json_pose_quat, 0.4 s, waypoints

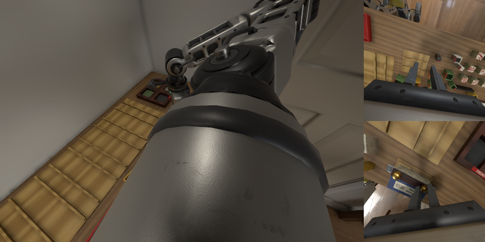R 209 -411 74, 0 0 -100, 58 -81 0, 17. L 300 312 156, 0 0 -100, 7 100 0, 30. Base. Head -70 52. Camera 66 -71 477, 21 -58 -79, -94 -34 0
{"right": {"position": [0.209, -0.411, 0.074], "rotation": [0.000, 0.952, 0.307, 0.000], "gripper": 0.017}, "left": {"position": [0.300, 0.312, 0.156], "rotation": [0.001, 0.036, 0.999, 0.000], "gripper": 0.030}, "base": [0.000, 0.000, 0.000], "head": [-1.219, 0.907]}

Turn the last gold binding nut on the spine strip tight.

{"right": {"position": [0.209, -0.411, 0.075], "rotation": [0.000, 0.952, 0.306, 0.000], "gripper": 0.036}}
